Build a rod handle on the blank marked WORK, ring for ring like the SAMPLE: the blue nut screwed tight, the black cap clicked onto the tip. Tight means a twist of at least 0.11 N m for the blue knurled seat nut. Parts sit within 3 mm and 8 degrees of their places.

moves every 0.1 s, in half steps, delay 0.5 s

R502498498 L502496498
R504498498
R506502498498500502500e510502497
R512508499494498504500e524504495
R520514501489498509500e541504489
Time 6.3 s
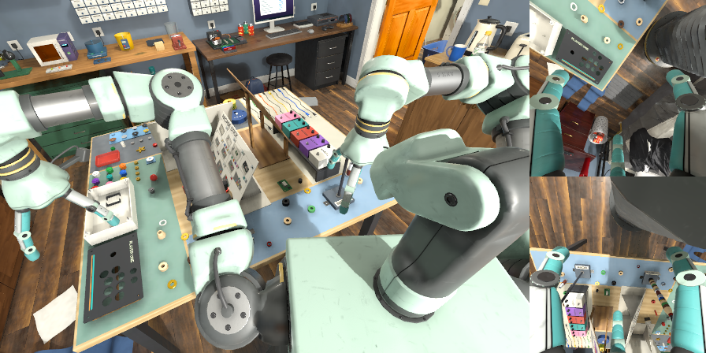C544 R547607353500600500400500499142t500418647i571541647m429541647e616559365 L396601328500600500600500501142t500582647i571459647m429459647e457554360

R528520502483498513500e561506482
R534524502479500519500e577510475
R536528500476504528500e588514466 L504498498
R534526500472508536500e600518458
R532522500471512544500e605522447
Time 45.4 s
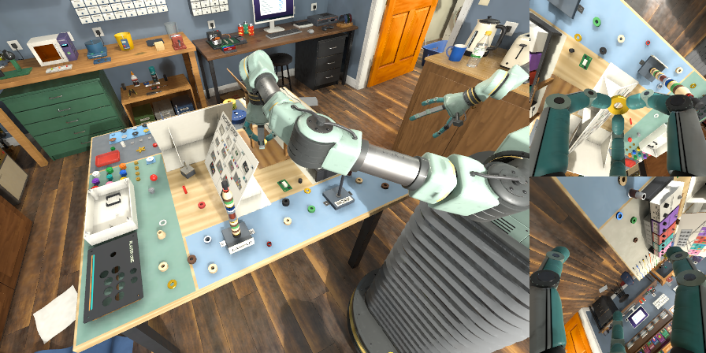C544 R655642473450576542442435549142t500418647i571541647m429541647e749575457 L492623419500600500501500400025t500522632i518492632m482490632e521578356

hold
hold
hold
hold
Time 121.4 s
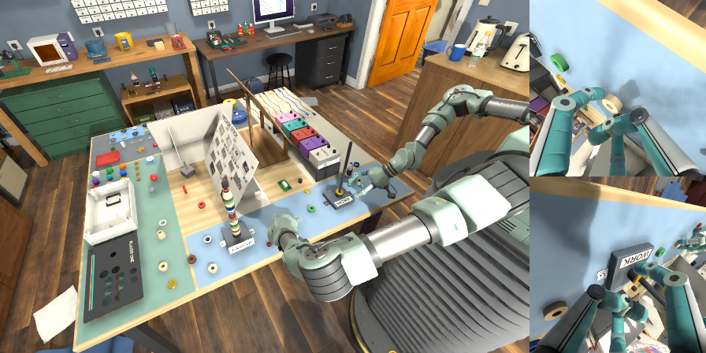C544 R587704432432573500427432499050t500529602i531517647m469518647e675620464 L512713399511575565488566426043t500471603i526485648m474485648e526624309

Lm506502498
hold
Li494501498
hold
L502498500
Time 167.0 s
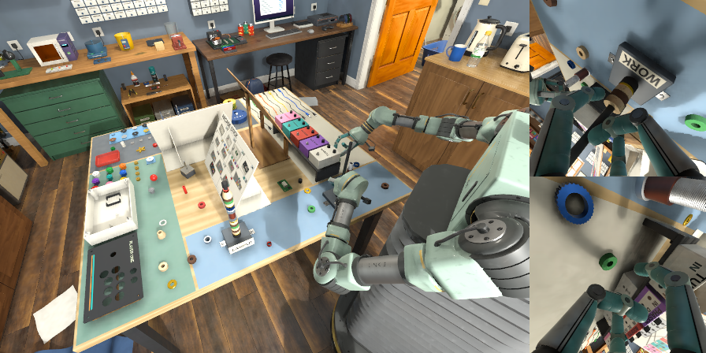C544 R585701497435575488426434486051t500529602i531518647m469518647e679648460 L570694429511576565487565425047t500471603i527485647m469484648e540668327

hold
L499494480
L496492462
L491488444
L490486436
L490486440
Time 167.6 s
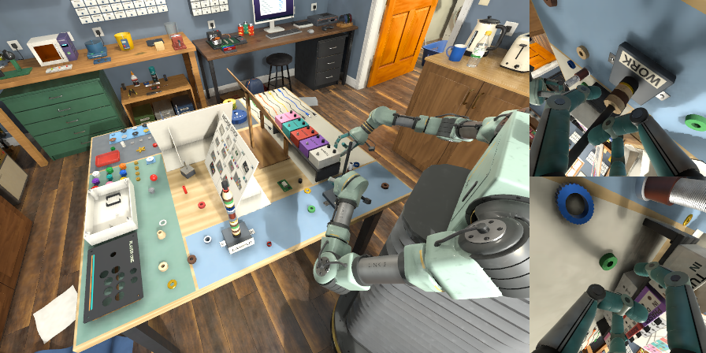C544 R586701497435575488426434486051t500529602i531518647m469518647e679648460 L570694429511576565487565425051t500471603i531482647m469482647e540668327

L493490450
L496492470
L499496484
hold
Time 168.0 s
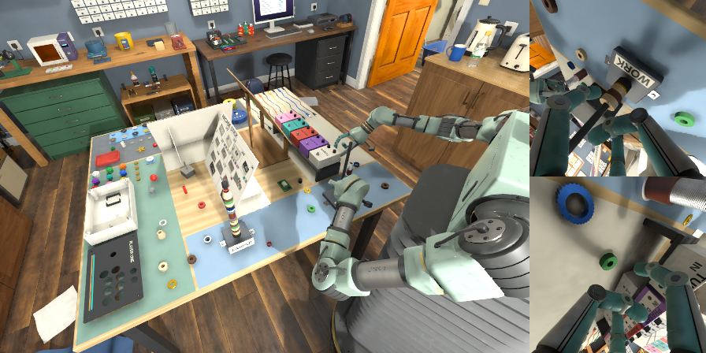C544 R585701497435575488426434486051t500529602i531518647m469518647e679648460 L569693423511576565487565426051t500471603i531482647m469482647e538669323

L500498496
hold
R500498496
R502514496
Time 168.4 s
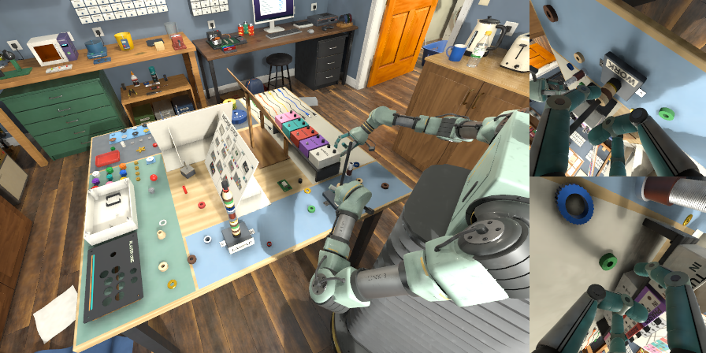C544 R586701497435575488426434486051t500529602i531518647m469518647e679648460 L568691415511575565487566426051t500471603i531482647m469482647e536668316

R504534496
R506548496
R504548496
R502540496
R502528496
R502514498
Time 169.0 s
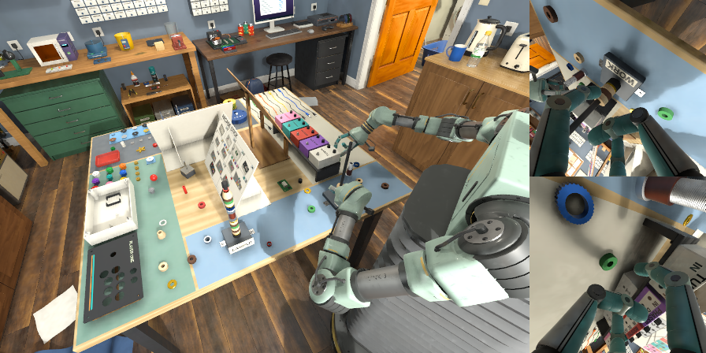C544 R585702497435575488426434486051t500529602i531518647m469518647e678648460 L568691415511576565487565425051t500471603i531482647m469482647e536668315

hold
hold
hold
Ri495497501m506497500
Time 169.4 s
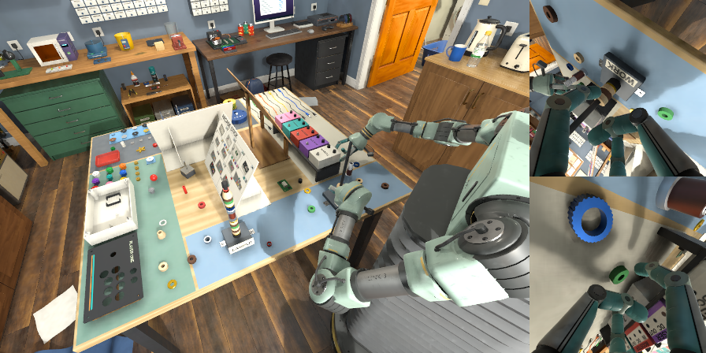C544 R586710497435575488426434486051t500529602i531518647m469518647e676652458 L568691415511576565487565425051t500471603i531482647m469482647e536668315

Ri496498501m504498501
Ri496498501m504498501
Ri495497500m505498500
Ri495497500m506497500
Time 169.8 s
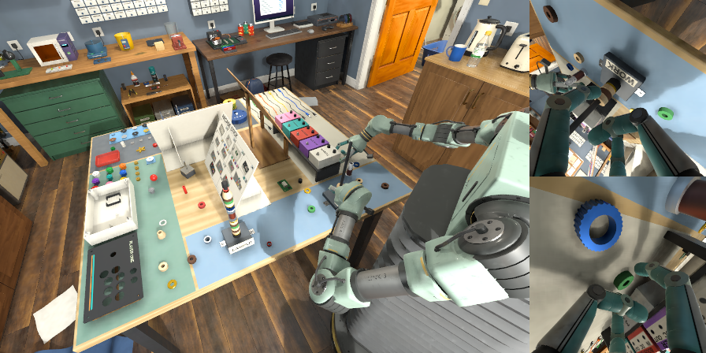C544 R586712497435575488426434486051t500529602i531518647m469518647e676653457 L568691415511576565487565425051t500471603i531482647m469482647e536668315

Ri494496500m506497500
Ri494496499m506496499
Ri493496499m506496499
Ri493496498m507496498
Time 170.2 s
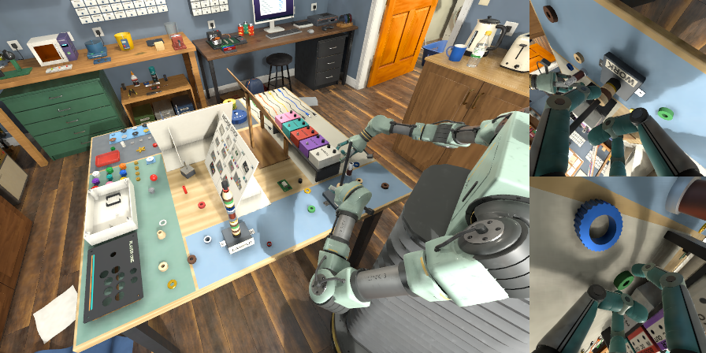C544 R586712497435575488426434486043t500529602i526515648m474515648e676653457 L568691415511576565487565425051t500471603i531482647m469482647e536668315

Ri494498498m506498498
hold
hold
R502480498500500498500m506499499 L487490485494498500500
R502458498 L472484472486496501500
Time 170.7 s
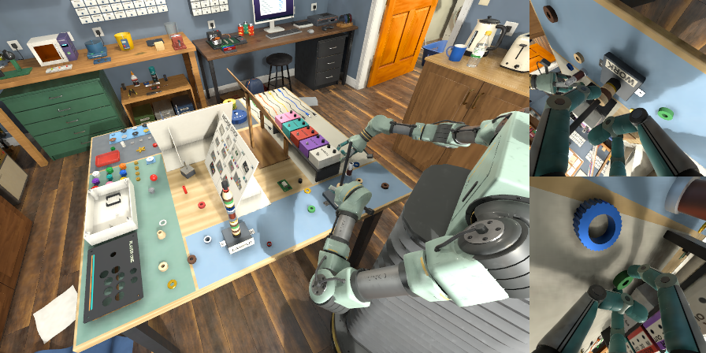C544 R586712497435575488426434486036t500529602i522511648m478511648e676653457 L568691415511576565487565425051t500471603i531482647m469482647e536668315

R504430498500504500500 L453476455476494501500
R506414496500508500500 L442470441470494502500
R512396495500516500500 L427464428464492504500
R518382495500522500500 L421460421458492505500
R522372495500526500500 L413458415454490503500
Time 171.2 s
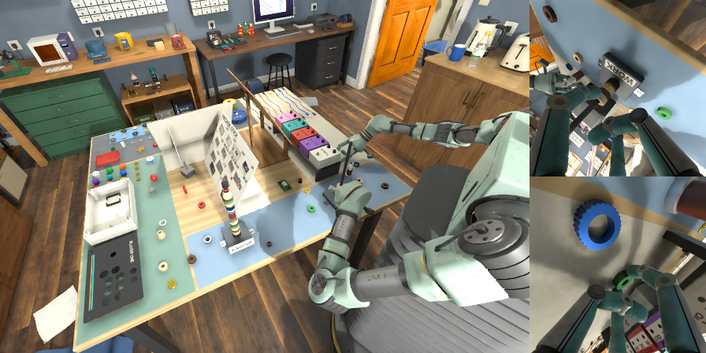C544 R586711497435576488426434486036t500529602i522511648m478512648e676653457 L567691414510577563488564424051t500471603i531482647m469482647e535668315

R522370495500526502500 L413458415454490503500e431394490
R520368495500526502500 L411458415454488503500e439396486
R520368495500526502500 L413460417454490503500e449400485
R522368495498528500500 L421464423458490503500e457408487
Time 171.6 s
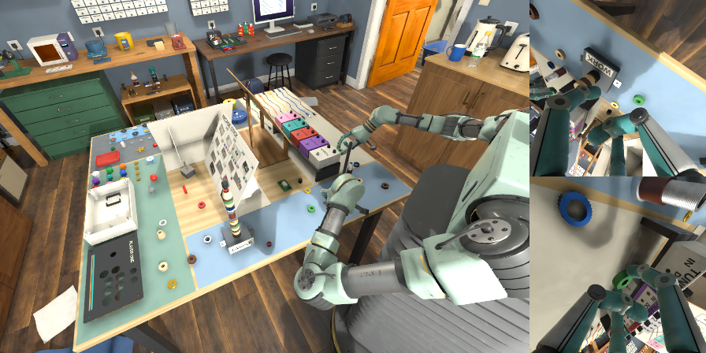C544 R587697497435576492425435491036t500529602i522511648m478511648e682647460 L556687404507587549490550414051t500471603i531482647m469482647e525659315

R522368495498528500500 L430468432462492502500e467422488
R522368495500528500500 L445474445470494502500
R522368497500526500500 L459478458478496501500
R522370497500526500500 L476486473486496501500
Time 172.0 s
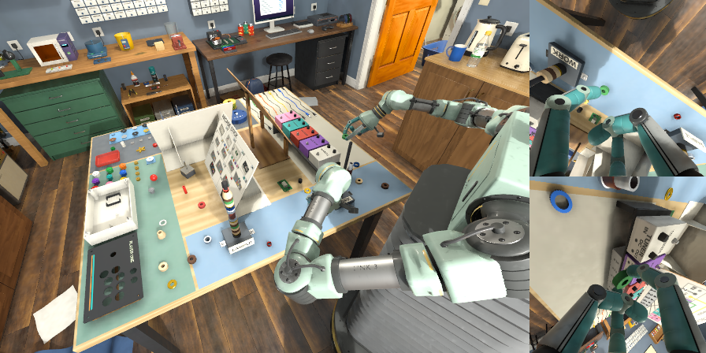C544 R591675497434575503425434503036t500529602i522511648m478511648e692634463 L541680389503597525495525403051t500471603i531482647m469482647e513641312

R520374495500526500500
R518384495500524500500
R516400495500522500500
R514420497500516500500 L500498498
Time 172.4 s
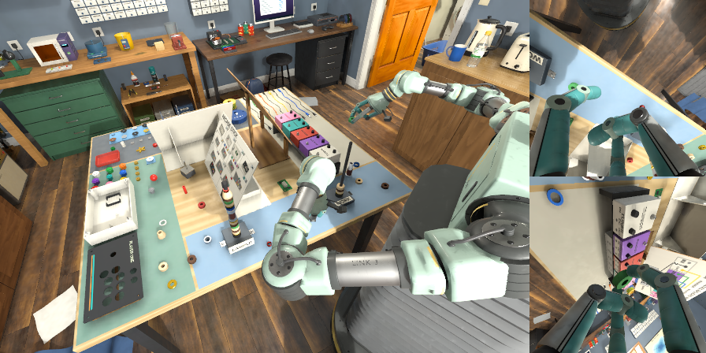C544 R595650497436575515426434517036t500529602i522511648m478511648e699619466 L529675377501600503499503400051t500471603i531482647m469482647e506625309

R510440495500512500500
R506462496
hold
hold
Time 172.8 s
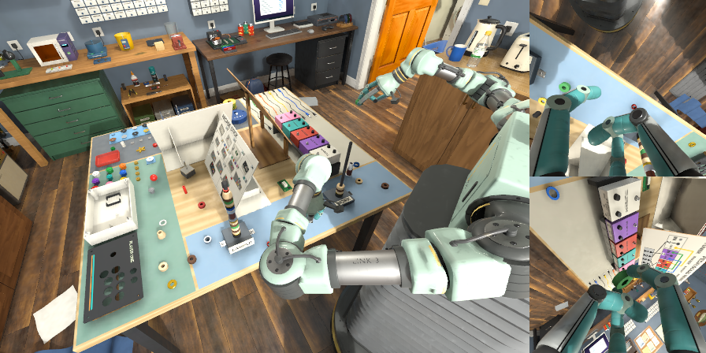C544 R599630497439576524430434527036t500529602i522511648m478511649e698611468 L527674375500600500501500400051t500471603i531482647m469482647e506623309

hold
hold
hold
B501503499
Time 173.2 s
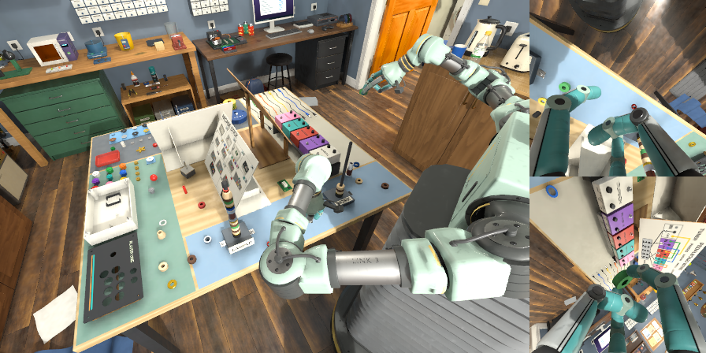C544 R600622497441576527431435531036t500529602i522511648m478511649e697609469 L527674375500600500501500400051t500471603i531482647m469482647e506623309

B502507498
B503513496
B504519495
B505524493
B507529492
B508534490
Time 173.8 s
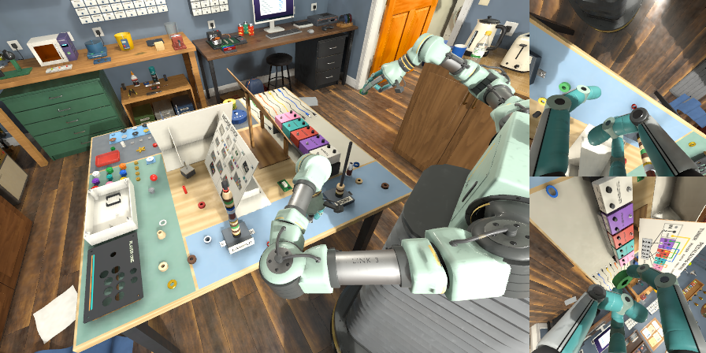C544 R600622497440576527431434531036t500529602i522511648m478511649e696609468 L527674375500600499500499400051t500471603i531482647m469482647e504623308

B509539488
B510544487
B511548486
B512552485
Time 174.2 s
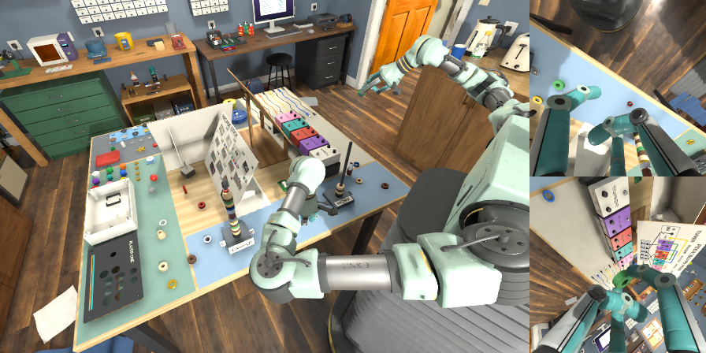C544 R595622492441576529432435532036t500529602i522511648m478511649e690609461 L521674372500600500499500400051t500471603i531482647m469482647e496623305

B514556484
B515559483
B515562482
B515565481
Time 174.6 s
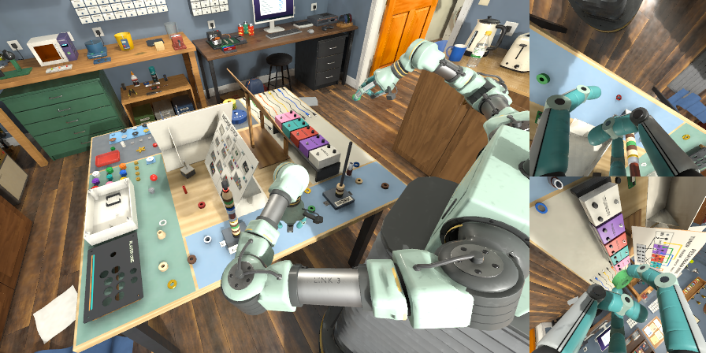C544 R587622483442576530433434535036t500529602i522511648m478511649e680609448 L508674366500600499495499400051t500471603i531482647m469482647e480623299

B516568480
B517570479
B518572479
B518573479
